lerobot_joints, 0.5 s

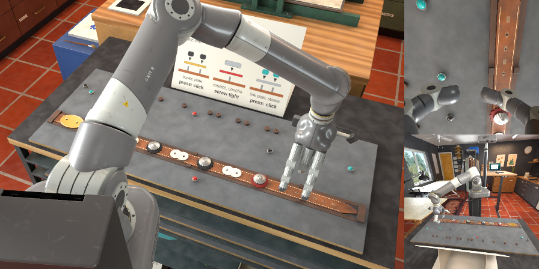R joints 14 63 -61 94 41 74 88, 403 -478 82, 0 0 -100, -93 38 0, 28, tips 0 -28 157, 30 125 157, 0 23 160, -30 124 157. Torso joints 828. Base. Camera -344 -231 958, 69 5 -73, 7 -100 1
{"j1.pos": 14.1, "j2.pos": 63.0, "j3.pos": -61.2, "j4.pos": 94.2, "j5.pos": 40.7, "j6.pos": 73.9, "j7.pos": 87.7, "grip.pos": 18, "thumb_x.pos": 0.0, "thumb_y.pos": -28.4, "thumb_z.pos": 157.4, "index_x.pos": 30.3, "index_y.pos": 124.7, "index_z.pos": 157.0, "middle_x.pos": 0.0, "middle_y.pos": 22.7, "middle_z.pos": 160.0, "ring_x.pos": -30.3, "ring_y.pos": 124.5, "ring_z.pos": 156.7, "t1.pos": 828.5, "forward.pos": 0.0, "left.pos": 0.0, "turn_left.pos": 0.0}

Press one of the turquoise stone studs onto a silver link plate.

{"j1.pos": 19.6, "j2.pos": 63.2, "j3.pos": -57.5, "j4.pos": 87.1, "j5.pos": 36.9, "j6.pos": 74.0, "j7.pos": 76.7, "grip.pos": 15, "thumb_x.pos": 0.0, "thumb_y.pos": -24.6, "thumb_z.pos": 157.2, "index_x.pos": 30.3, "index_y.pos": 125.1, "index_z.pos": 156.8, "middle_x.pos": 0.0, "middle_y.pos": 22.8, "middle_z.pos": 159.9, "ring_x.pos": -30.3, "ring_y.pos": 125.0, "ring_z.pos": 156.4, "t1.pos": 828.5, "forward.pos": 0.0, "left.pos": 0.0, "turn_left.pos": 0.0}
